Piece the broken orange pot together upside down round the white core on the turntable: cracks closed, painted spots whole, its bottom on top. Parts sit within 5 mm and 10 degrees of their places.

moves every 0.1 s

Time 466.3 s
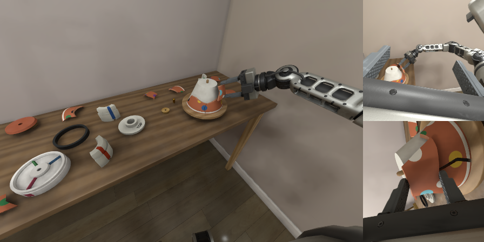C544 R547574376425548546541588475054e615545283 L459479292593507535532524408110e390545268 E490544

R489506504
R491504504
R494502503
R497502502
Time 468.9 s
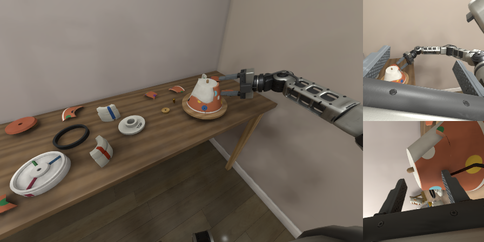C544 R545571379414531541528595486062e611552286 L459479292593507535532524408110e390545268 E490544

R496500502
R498500501
hold
R500500500
R502500499
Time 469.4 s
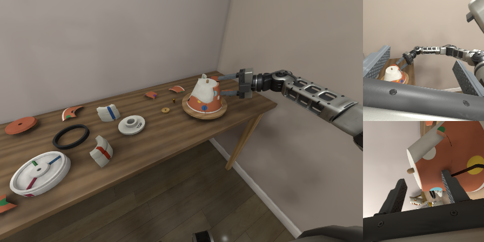C544 R544571379414531541528595486062e610552287 L459479292593507535532524408110e390545268 E490544

R506499498
R510498496
R515493493
R521485490
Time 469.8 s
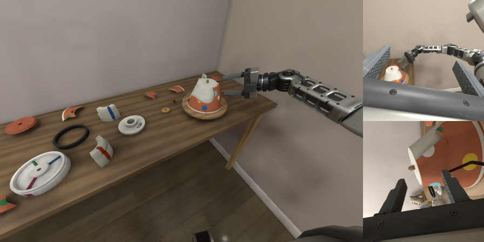C544 R549569377414531541528595486062e612550285 L459479292593507535532524408110e390545268 E490544

R518484490
R509492495
hold
R500500501
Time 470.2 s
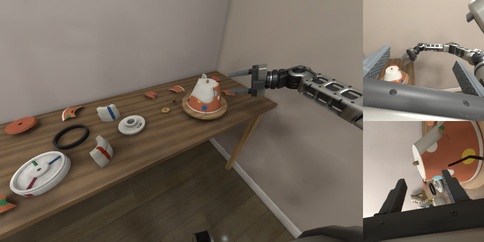C544 R553565375414531541528595486062e615548282 L459479292593507535532524408110e390545268 E490544

hold
hold
R505509507500502499500
R510517515500505498500
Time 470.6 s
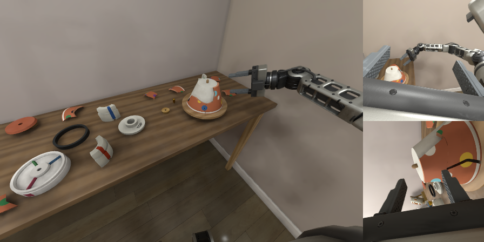C544 R555568377415532543529595486062e615549282 L459479292593507535532524408110e390545269 E490544

R510521517499505499500
R508520515500503500500
R506520514500502500500
R506520514500503500500
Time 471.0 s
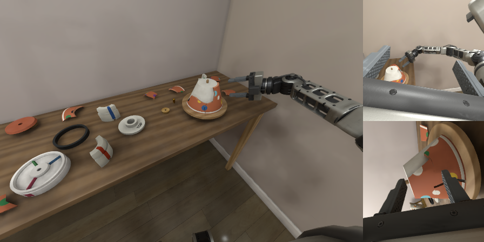C544 R558576383418533546528595484062e611552286 L459479292593507535532524408110e390545268 E490544

R505520513
R503519511500502500500
R498518507
R493517503
